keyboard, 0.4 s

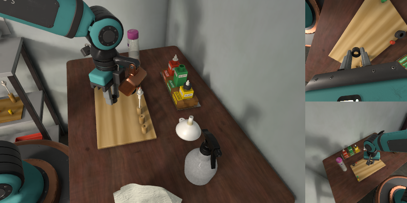R -116 440 467, 0 100 0, 41 0 91, 26. Camera 522, 1 70 72, 100 -2 0

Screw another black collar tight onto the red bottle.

> d40 r27 w39 q31 x26
